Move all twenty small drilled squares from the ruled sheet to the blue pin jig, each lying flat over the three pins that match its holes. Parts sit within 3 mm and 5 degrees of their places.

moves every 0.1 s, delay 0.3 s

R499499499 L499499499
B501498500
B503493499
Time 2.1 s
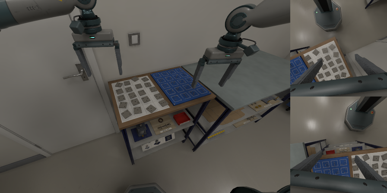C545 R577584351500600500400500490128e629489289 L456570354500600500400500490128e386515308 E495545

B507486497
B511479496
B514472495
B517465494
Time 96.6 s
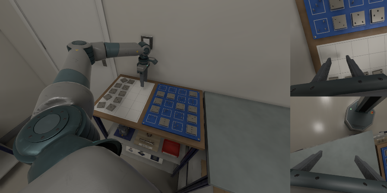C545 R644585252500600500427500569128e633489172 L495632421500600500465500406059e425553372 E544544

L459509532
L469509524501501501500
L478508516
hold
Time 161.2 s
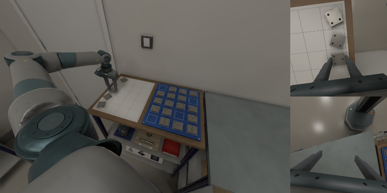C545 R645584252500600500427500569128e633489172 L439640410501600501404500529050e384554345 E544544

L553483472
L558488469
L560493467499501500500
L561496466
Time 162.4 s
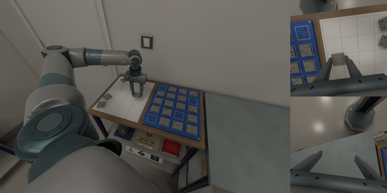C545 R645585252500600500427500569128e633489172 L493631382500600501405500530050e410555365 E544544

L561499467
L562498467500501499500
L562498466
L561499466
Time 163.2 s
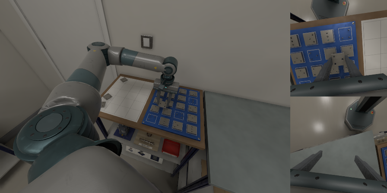C545 R644584252500600500427500569128e632489172 L535631360500600501405500531050e452557378 E544544

L535509480500501499500e540507497
L523508486e528505497
L512505492
hold
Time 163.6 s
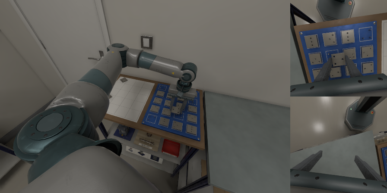C545 R644585252500600500427500569128e632489172 L551634351500600501405500532050e471558378 E544544

hold
hold
hold
hold
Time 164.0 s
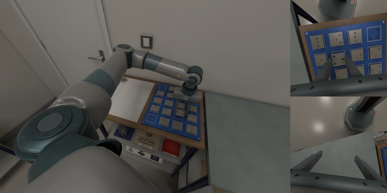C545 R644584252500600500427500569128e632489172 L555635349500600501405500532050e475559377 E544544

hold
L498499500
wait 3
L499504500
L498509501
L498512500
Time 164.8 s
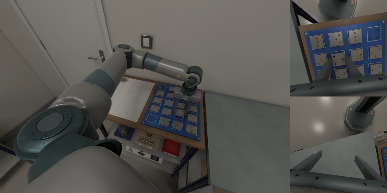C545 R644584252500600500427500569128e632489172 L555635349500600501405500532050e475559377 E544544

L498512500
L499509500
L499507500500500500510
L499503500500500500508
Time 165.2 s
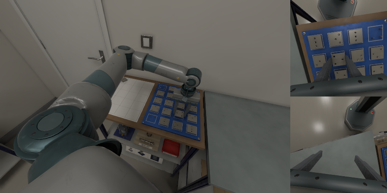C545 R644584252500600500427500569128e632489172 L555639349500600500405500532050e474561377 E544544

hold
hold
hold
L499499499
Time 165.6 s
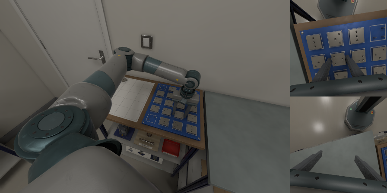C545 R644584252500600500427500569128e632489172 L555641350501600500405500532058e474562377 E544544

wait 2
L499492499
L497484500
L490476501500499500500
L480474503500498500500
L465478506500497500500
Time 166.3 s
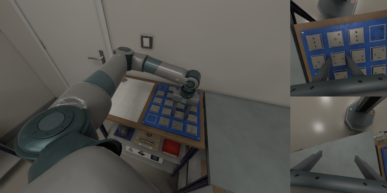C545 R644584252500600500427500569128e632489172 L554639350501600501405500532058e474561377 E544544

L452486508500496500500
L441493510500496500500
L435497512500496501500
L432499512500496501500e431497493
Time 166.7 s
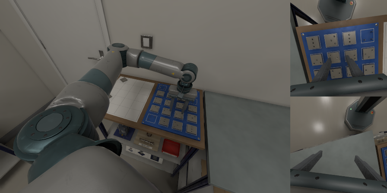C545 R644584252500600500427500569128e632489172 L542631352501600501404501529058e464557378 E544544

L431499512499495501500e427495489
L431499512499495500500
L431500512500495500500
L431499512500496501500
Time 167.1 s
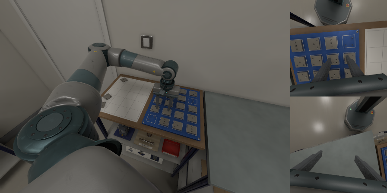C545 R644585252500600500427500569128e633489172 L523632355501600501403500525058e440557376 E544544

L431499512500496501500
L431499512500496501500
L431499511500495501500
L431499511500495501500
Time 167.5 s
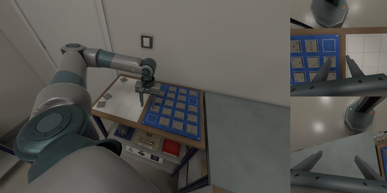C545 R644584252500600500427500569128e633489172 L500631360501600500402501519058e415556368 E544544

L431499511500495501500
L432499512500496501500
L432499512500496500500
L432501512500496500500
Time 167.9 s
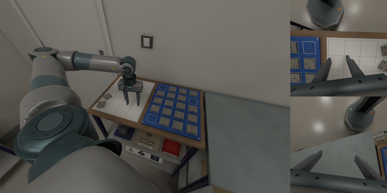C545 R645584252500600500427500569128e633489172 L477631364501600500401501514058e392554353 E544544

L431502511500495500500e458496449
L431504512501495501500e464498451
L433505512501495501500e469499453
L438508510501495501500e476500460
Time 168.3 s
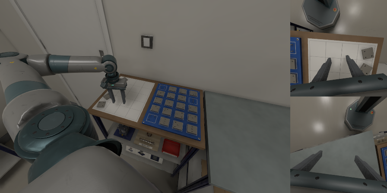C545 R645584252500600500427500569128e633489172 L454631369501600500400501509058e376552335 E544544

L446509508500496501500
L459509506500496501500
L472508504
L485505502
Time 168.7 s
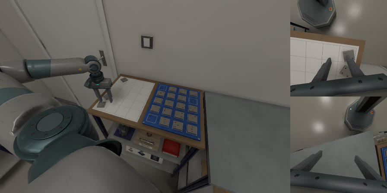C545 R645584252500600500427500569128e633489173 L433634373501600500400501503058e366552320 E544544

L493502500501499500500
hold
hold
hold
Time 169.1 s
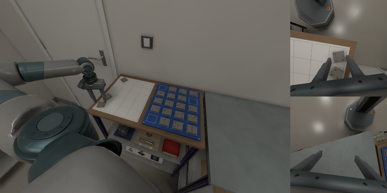C545 R645585252500600500427500569128e633489173 L425637374500600500400500501058e365552317 E544544

hold
hold
hold
L502499499
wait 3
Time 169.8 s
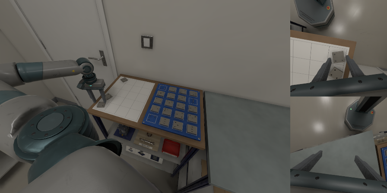C545 R645585252500600500427500569128e633489173 L425637374500600501400500501058e364552316 E544544

hold
L499506498
L499513498
L499516498
L499515499
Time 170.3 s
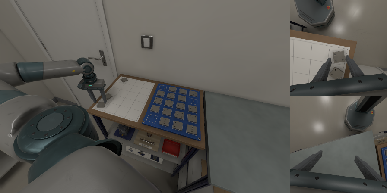C545 R645585252500600500427500569128e633489173 L426637374500600501400500501058e365552317 E544544

L500511499
L500507499
hold
hold
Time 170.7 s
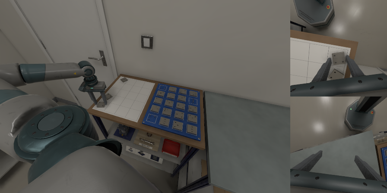C545 R645585252500600500427500569128e633489173 L425642374500600501400500501058e365552318 E544544

hold
L500499499500500500482
hold
hold
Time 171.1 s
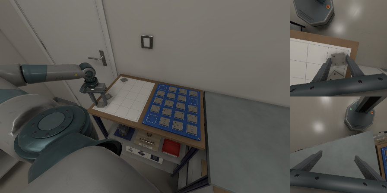C545 R645585252500600500427500569128e633489173 L425644374500600501400500501058e365552318 E544544

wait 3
L500492498
L502484498
L508476496500496500500e500503500
L518472492500491500500
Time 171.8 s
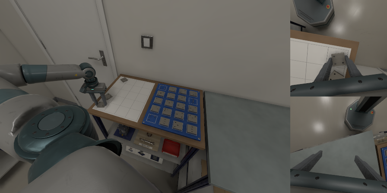C545 R645585252500600500427500569128e633489173 L425644374500600501400500501050e365552318 E544544

L531473488500485500500
L543477484500481500500
L553483481500478500500
L558489478500477500500
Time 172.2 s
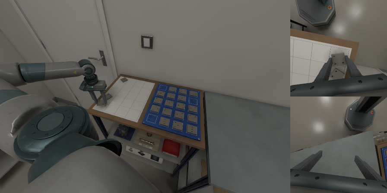C545 R645584252500600500427500569128e633489173 L429637373500600501400500494050e366552319 E544544

L561494477500477500500
L561497476499477500500
L562498476499477499500
L562498476500477499500
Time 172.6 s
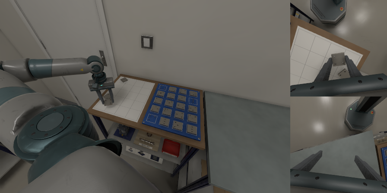C545 R645585252500600500427500569128e633489173 L447632367500600501405500470050e373552331 E544544

L562499476500477499500
L562499477500477499500
L562498477500477499500e561505550
L562498477500477499500e566502547
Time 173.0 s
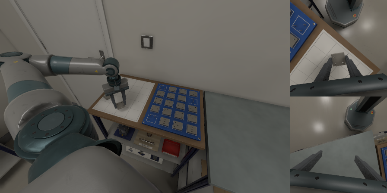C545 R645585252500600500427500569128e633489172 L468631359499600501416500445050e387554348 E544544

L562499476500477500500
L561502476500476500500
L556505478500476499500
L548508481500477499500
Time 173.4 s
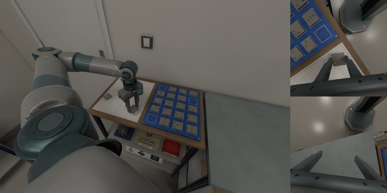C545 R645584252500600500427500569128e633489172 L491631351499600501436500423050e408555364 E544544

L535508486500480499500
L524508490500484499500
L513505494500490499500
hold
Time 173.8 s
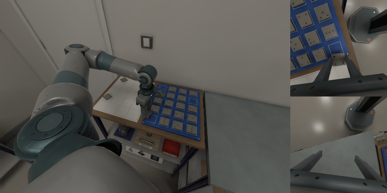C545 R644585252500600500427500569128e632489172 L507633345499600500457500410050e429558374 E544544

L501500498500498500500
hold
hold
hold
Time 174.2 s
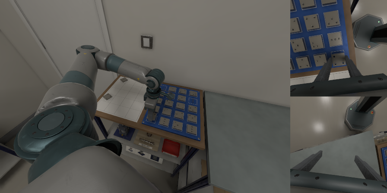C545 R644584252500600500427500569128e633489172 L512635343499600500467500406050e434559375 E544544

L499503500
L499508501
L499512501
L500513501
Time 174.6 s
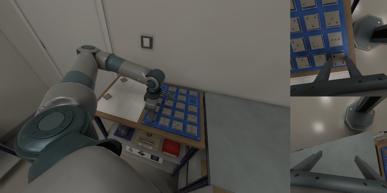C545 R644584252500600500427500569128e633489172 L512636343499600500468500405050e434559375 E544544

L500510500
L499507499500500500510
L499502499500500499509
hold
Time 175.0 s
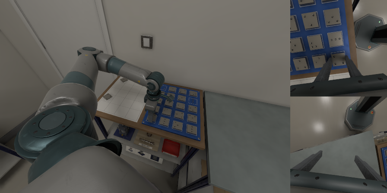C545 R644584252500600500427500569128e633489172 L512640344499600500468500405050e434561375 E544544

hold
hold
hold
hold
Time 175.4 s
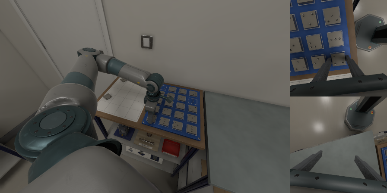C545 R644584252500600500427500569128e633489172 L511641344500600500468500405059e433562374 E544544

hold
L499500499
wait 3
L499492499
L498484500500499500500
L492476504500496500500e491486498
L483474510500491500500e479484494
L470479517500486501500
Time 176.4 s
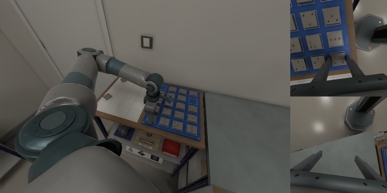C545 R644584252500600500427500569128e633489172 L511640343500600500468500405059e433561374 E544544

L459486524500482500500
L451493529500480500500
L445497533500479500500
L443499534500479501500
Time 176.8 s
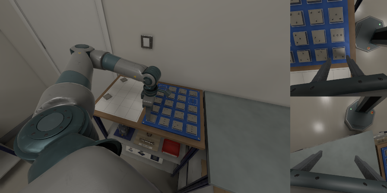C545 R644584252500600500427500569128e632489172 L505632348500600500478500402059e421556371 E544544

L442499535501479501500
L442499535501479501500
L442499535501479500500
L441499535500479500500
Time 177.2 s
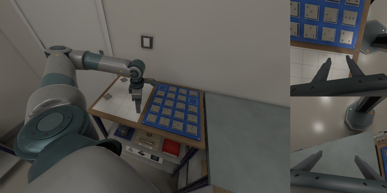C545 R645584252500600500427500569128e633489172 L487631359500600499503499400059e401555359 E544544

L441499534500479500500
L442500535501479501500
Re501500501 L442502535501478501500e474499471
L442504535501478501500e478501474
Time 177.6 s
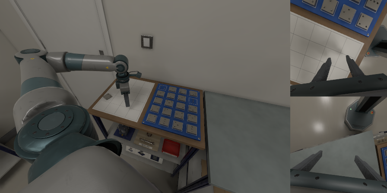C545 R645584252500600500427500569128e633489172 L468631371500600499527499404059e385553346 E544544

L443505534501479500500
L447508531501479501500
L454509527501479501500
L466509520501482501500
